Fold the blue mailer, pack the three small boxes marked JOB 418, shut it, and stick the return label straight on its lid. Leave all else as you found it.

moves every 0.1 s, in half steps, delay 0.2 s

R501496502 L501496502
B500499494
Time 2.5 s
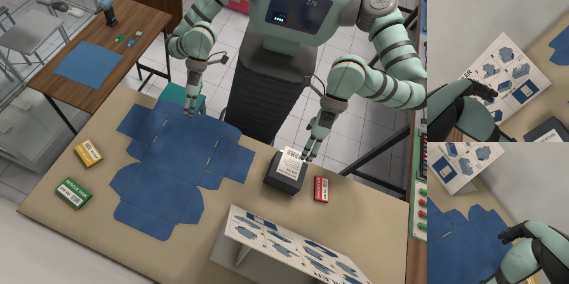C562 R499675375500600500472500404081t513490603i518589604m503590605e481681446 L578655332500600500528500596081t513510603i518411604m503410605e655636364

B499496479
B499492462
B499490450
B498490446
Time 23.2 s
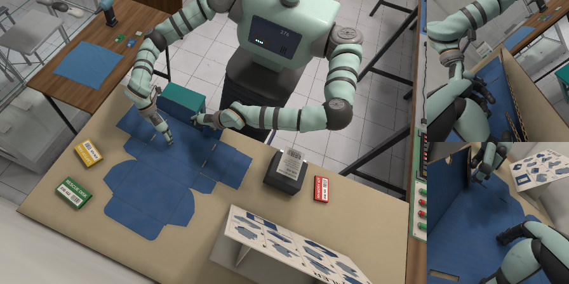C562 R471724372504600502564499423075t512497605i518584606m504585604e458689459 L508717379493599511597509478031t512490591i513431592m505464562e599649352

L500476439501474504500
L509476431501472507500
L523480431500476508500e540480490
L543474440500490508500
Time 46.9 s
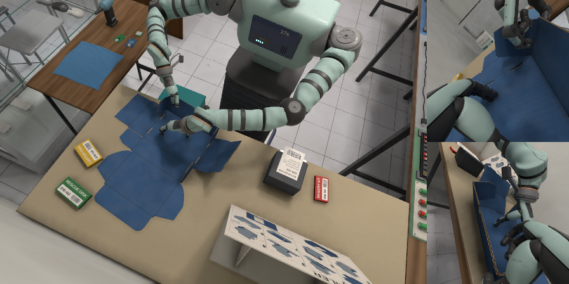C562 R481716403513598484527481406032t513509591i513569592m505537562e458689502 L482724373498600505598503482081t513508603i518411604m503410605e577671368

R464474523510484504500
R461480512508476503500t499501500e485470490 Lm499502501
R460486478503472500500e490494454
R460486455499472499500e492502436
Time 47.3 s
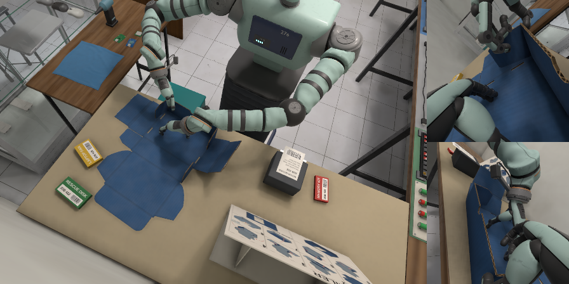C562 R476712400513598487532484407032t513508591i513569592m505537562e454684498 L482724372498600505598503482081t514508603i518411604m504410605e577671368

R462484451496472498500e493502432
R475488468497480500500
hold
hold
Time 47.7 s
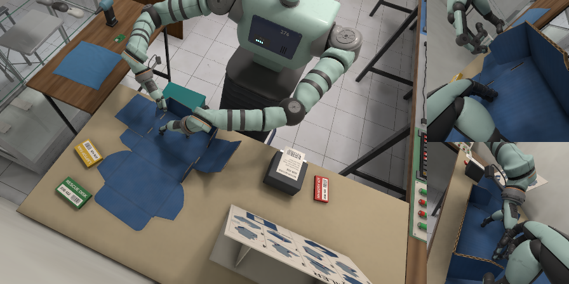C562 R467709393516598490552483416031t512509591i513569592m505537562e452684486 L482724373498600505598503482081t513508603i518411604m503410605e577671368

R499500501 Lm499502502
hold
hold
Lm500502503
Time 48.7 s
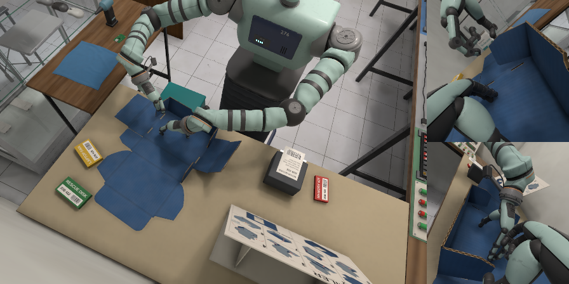C562 R466708391516598490554483418031t512509591i513569592m505537562e452684484 L482724373497600505598503482081t513508603i518411604m503410606e577671367

R411506450479514501500
R411510447480512502500 Lm500501501
R419530447489508503500 Lt500499500m500501501
R431550447496504501500
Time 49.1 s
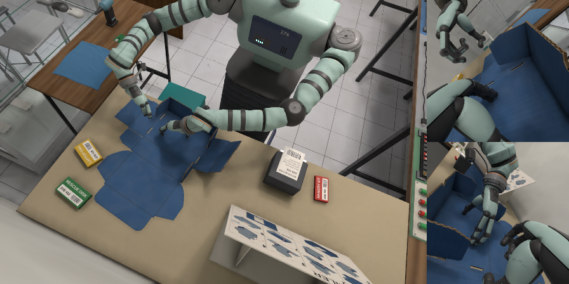C562 R453709384515597479549474416031t512509591i513569592m505537562e453686479 L482724373497600505598504482081t514507603i518411604m503410606e577671367

R443558452
R456556459
R475546474
R495534486
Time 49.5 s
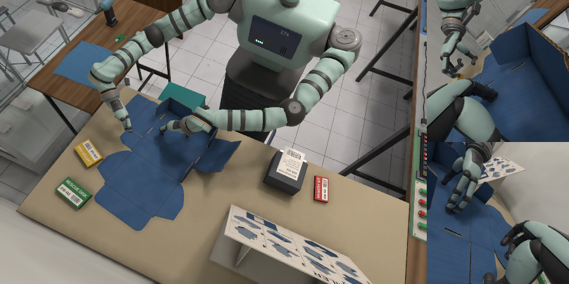C562 R437719373515595474546470417031t512509591i513569592m505537562e456688463 L482724373498600505598503482081t513508603i518411604m503411605e577671367

R507518490
R512506492t501499500
R509504495497500500500 Lm500501501
R504500496496500498500
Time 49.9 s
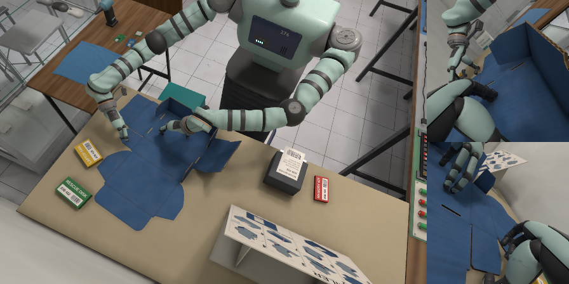C562 R435726369514595474546470416031t512510591i513569592m505537562e459688456 L482724373498600505598503482081t513508603i518411604m503410605e577671368

R503494497496500496500
R503488497494500494500t503500500
R504482499490498493500t503501500
R503480500485498490500 Lt500498501
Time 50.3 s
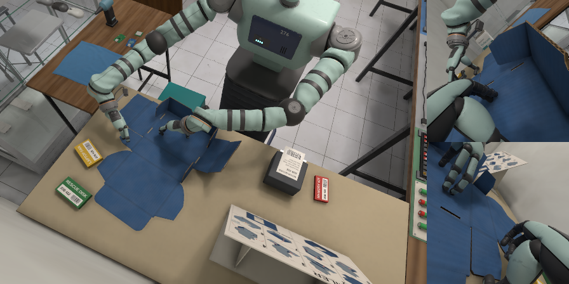C562 R436725368515595472546468417032t511508591i513569592m505537562e459689456 L482724373498600505598503482081t513508602i518411604m503411605e577671368

R504482499483498488500t504502500
R506484500483496488500 Lm500500502
R507484499483496488500
R509484497483496488500t504502499 Lm501499502
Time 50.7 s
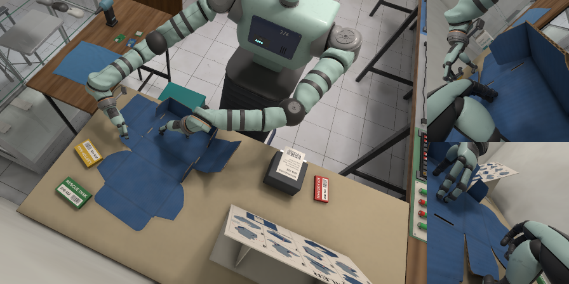C562 R436721368521591463545458421033t511507592i513569592m505537562e459690457 L482724373498600505598503482081t513508603i518411604m503411605e577671368

R510484496483496488500t504503499
R510484496483494488500t505503499
R513480493478492485500 Lm501498502
R517476492474492484500
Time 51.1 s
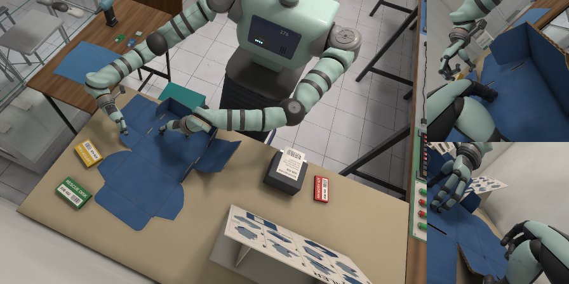C562 R437717368529583453544445429032t511508591i513569592m505537562e460691456 L482724373498600505598503482081t513508603i518411604m503411605e577671367

R524476488479494487500t505501500
R529482484489496491500
R530488480499500496500t505499500 Lm501498501
R533492477504502502500t506497500
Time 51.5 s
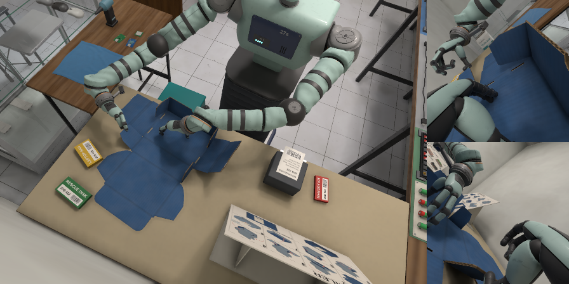C562 R439711367539572443542430441029t512511590i513569592m505537562e461691454 L482724373497600505598503482081t513508603i518411604m503411606e578671367

R545498469511504506500t505496501 Lm501498501
R556506460517508509500t505494501
R556516460522508512500t503491501
R546510464522508515500t501495500
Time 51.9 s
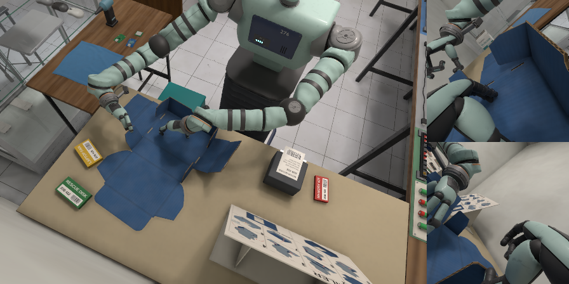C562 R445707363537575445542433439025t514516590i513569592m505537562e462693455 L482724373498600505598503483081t513507603i518411604m503410606e577671368

R540516470522508515500t499497500
R538524473524508516500t498499500
R535532475526506516500t498500500
R530538477526506516500t498501500
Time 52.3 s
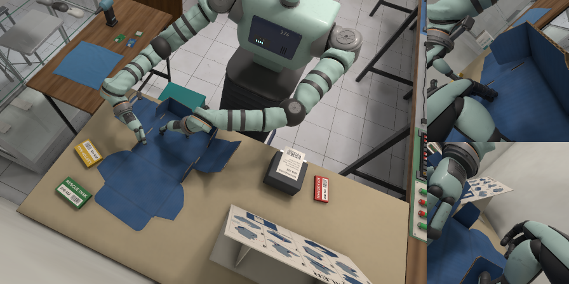C562 R456711355526587457545450426034t517507591i513569592m505537562e463694455 L482724372498600505598503483081t514507603i518411604m504410605e577671368

R525546479521506519500t498501500
R519550485515504519500t498501500
R512532492510502513500t498502500
R503506500 Lm500498500
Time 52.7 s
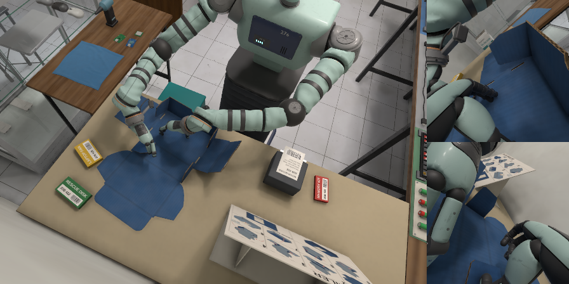C562 R462720351512596474546471416034t514507591i513569592m505537562e464692450 L482724372498600505598503482081t514507603i518411604m504410605e577671368

R486478508499500496500 Lt500499500
R468444516495498491500
R453430528493498490500
R442436538495498491500
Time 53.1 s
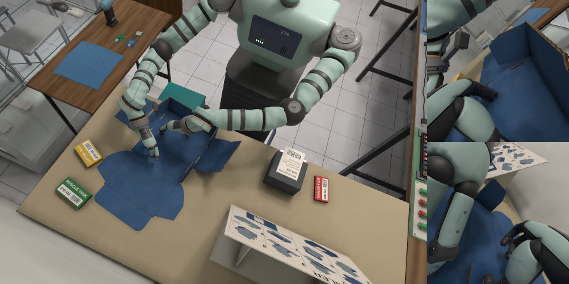C562 R463722351507597478546477414032t512509591i513569592m505537562e464691449 L482724373498600505598503482081t513507603i518411604m503410605e577671368

R437446541497498494500
R438454537499500496500 Lm500499502
R461472523
hold
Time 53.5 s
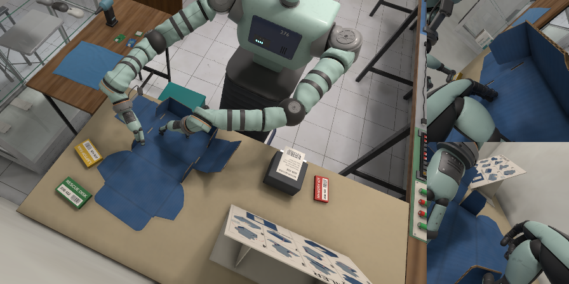C562 R451708358512596474546471416032t512509591i513569592m505537562e458685454 L482724373499600505598502482081t513507603i518411604m504410605e577671368

R497498500500500500500
hold
hold
hold
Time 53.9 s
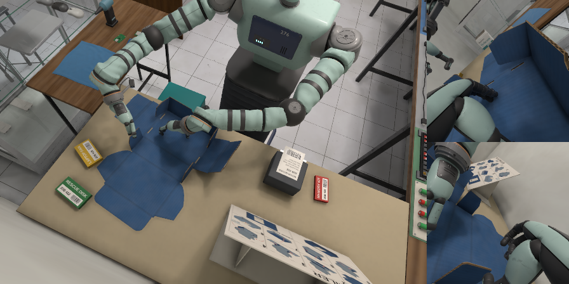C562 R446704361513595473546470416032t512509591i513569592m505537562e456683456 L482724373498600505598503482081t513507603i518411604m504410605e577671368

R500502500
R497504500
R497502500
hold
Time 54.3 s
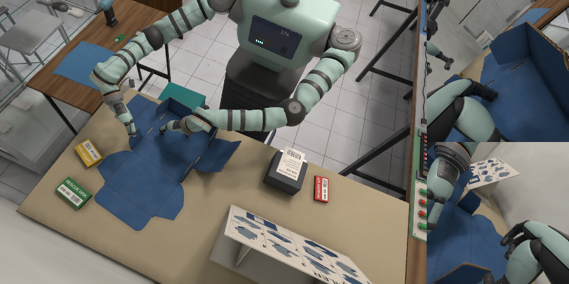C562 R446704361513595473546470416032t512509591i513569592m505537562e456683456 L482724373498600505598503482081t513507603i518411604m504410605e577671368

hold
hold
Lm500499501
Lt499499500
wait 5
Ri500501500
Rt501497503i500506502m500501504
Rt502487508i501519504m499510521
Rt501475507i503531501m498539534
Rt500468498i505530497m499565525
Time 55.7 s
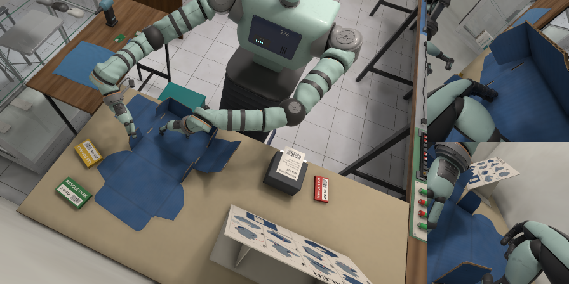C562 R446704362513595473546470416036t513507593i513574593m505537565e456683456 L482724373498600505598503482081t513507603i518411604m503410605e577671368

Rt499473491m500563506
Ri503510495
hold
Rt500498496
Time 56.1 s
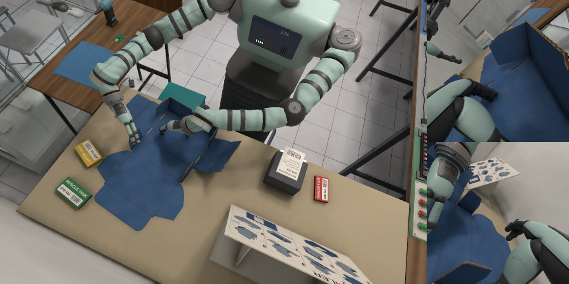C562 R446704362513595473546470416081t513472594i517607592m503603595e456683456 L482724373498600505598503482081t513507603i518411604m503410605e577671368

Rt500499498i500501500
R499500501500502497500t500503503i500496504m500496504
R496502504502510484500t500509508i500490508m500490508
R493504504505518473500t500511508i500488509m500487509
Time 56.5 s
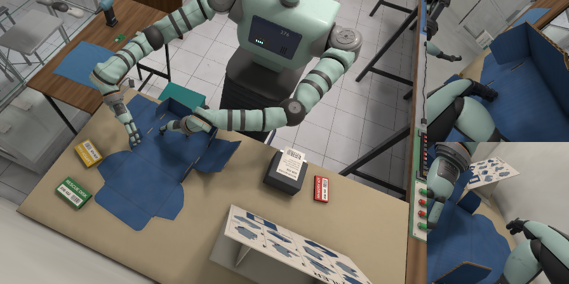C562 R446704362514595473545470416081t513469589i518610590m504610591e456683456 L482724373498600505598503482081t513507603i518411604m503410605e577671368

R493506504504522469500t500509506i500489508m500491506
R493508507504522469500t500506504i500495504m500494504
R494508508505520470500t500504502i500496502
R493506507505520470500t500502502i500495502m500497501
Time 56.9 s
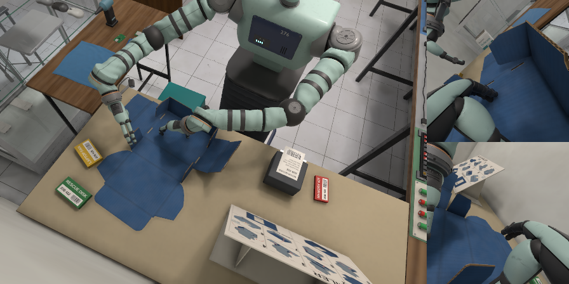C562 R445705363528592473527465410081t513480598i518597600m504598601e456685458 L482724373498600505598503482081t513507603i518411604m503410605e577671368

R493506507504522469500t500493495i500499500m500499500
R494506508504522469500t500498499
R496508507505522470500t500504501i500500501m500499501
R494508506505522470500t500505502i500501500m499500500
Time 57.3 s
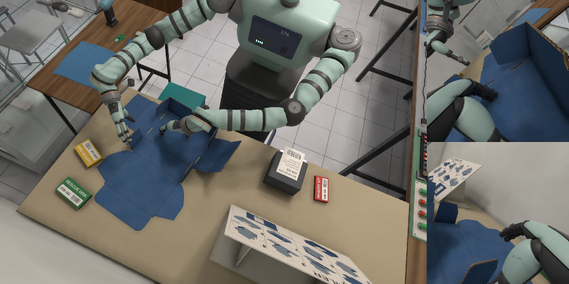C562 R445707364545584470504464407081t513479598i518594601m504595602e456687461 L482724373498600505598503482081t513507603i518411604m503410605e577671368

R493506507504520469500
R494508508504520469500m500501500
R496508507505520470500
R497510506506520469500i500503498
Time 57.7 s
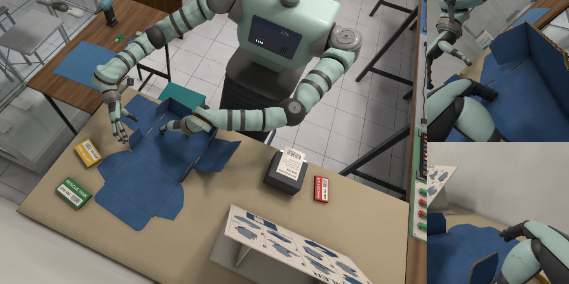C562 R444708366558573464481469407081t513484600i518593603m503595602e457690466 L482724373498600505598503482081t513507603i518411604m503410605e577671368

R506518500506518469500i500503498
R513528493505516468500i500503498e508514506
R516532491507516466500i500503498
R517532492507516466500i500503498 Lm500500502
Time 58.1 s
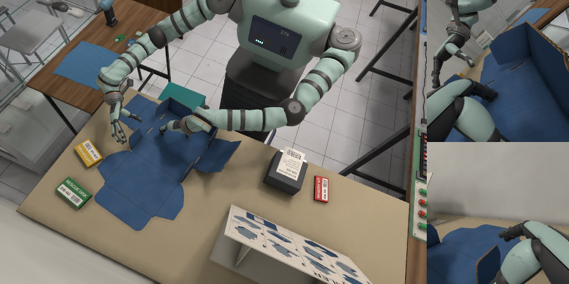C562 R445711366568560458461480410081t513484600i518592603m503596602e458693469 L482724373498600505598503482081t513507603i518411604m503410605e577671368

R519530491508514468500i500503498
R517524495508512470500i500503498
R517506509503508480500i500504498
R516490520500502489500i499503497
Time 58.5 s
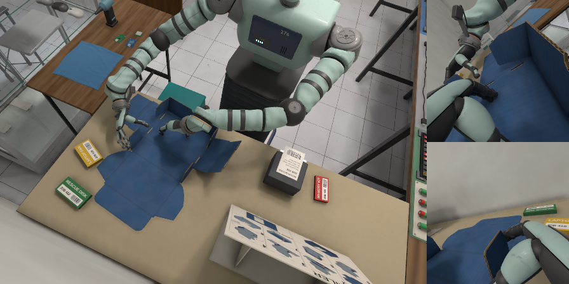C562 R449717364576544452448497415081t513484600i518592603m503596602e460697470 L482724373498600505598503482081t513507603i518411604m503410605e577671368

R514478523500500489500i498500498
R514470523500500486500i498497499
R514468523500500483500i498495500m500499500
R515466524502500482500i499496500 Lm500499501
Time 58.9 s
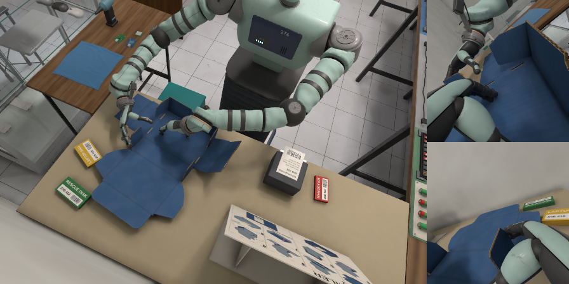C562 R452714368579535450446503416081t513484600i518599599m503597602e460698475 L482724373498600505598503482081t513507603i518411604m504410605e577671368

R516468526503500483500m500494501
R518472527503500483500i500499501m500492502 Lt499498500
R518474530505500485500i501501501m499491502
R518478533507500485500i501501501m499490503
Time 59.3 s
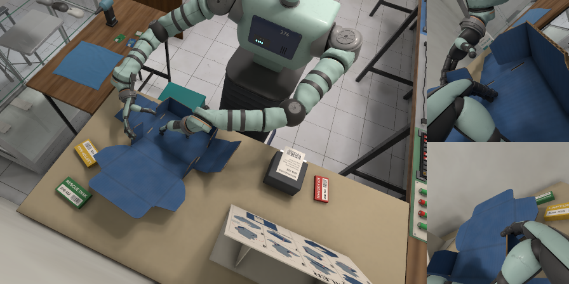C562 R456707372583525450446512417081t513483600i517594599m504601600e459696482 L482724373498600505598503482081t513507603i518411604m504410605e577671368

R519484534509500486500m498490503
R520492536512500489500i500500501m498490503
R522500537512500492500
R523508536
